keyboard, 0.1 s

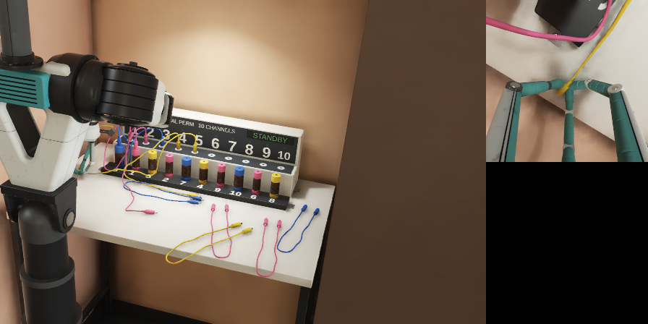R -505 854 1643, -24 97 9, -18 5 -98, 7, tips 0 -12 198, 5 7 196, -4 8 198. Base. Camera 864, 3 43 90, 100 -8 0

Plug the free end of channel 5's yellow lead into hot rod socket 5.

> r5 z30
